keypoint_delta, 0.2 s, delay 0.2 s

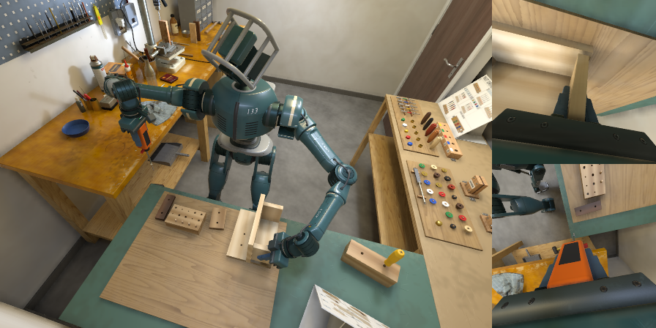R -364 637 690, -1 100 1, -25 1 -97, 42. L 106 890 357, -60 79 14, -24 -1 -97, 18. Base. Camera 978, 4 74 67, 100 -5 0

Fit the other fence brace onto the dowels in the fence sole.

R500499500498500491503500510 L503513499504500517496500485 B500500500
